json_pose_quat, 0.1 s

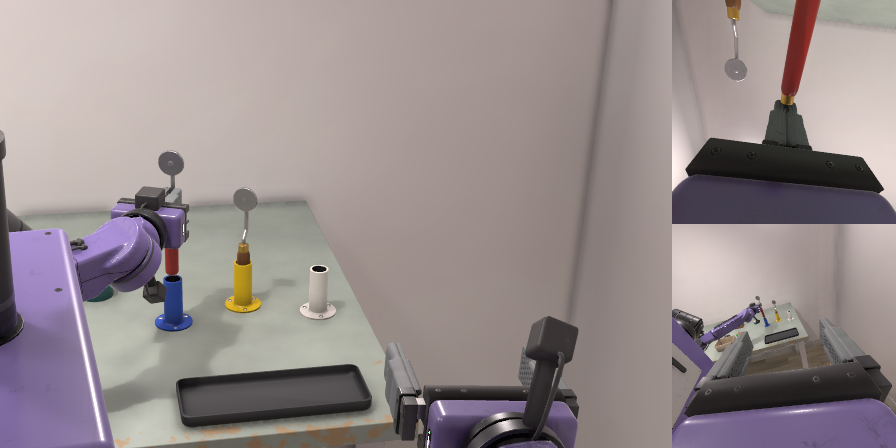R 398 -63 382, 18 98 -7, 98 -19 -5, 94. L 309 745 199, 43 90 -4, -90 44 1, 5. Camera 75 -725 817, 29 87 -40, 95 -30 4
{"right": {"position": [0.398, -0.063, 0.382], "rotation": [0.450, -0.574, -0.453, -0.513], "gripper": 0.094}, "left": {"position": [0.309, 0.745, 0.199], "rotation": [0.584, -0.381, 0.614, 0.370], "gripper": 0.005}}

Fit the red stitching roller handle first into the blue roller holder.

{"left": {"position": [0.309, 0.745, 0.189], "gripper": 0.000}}
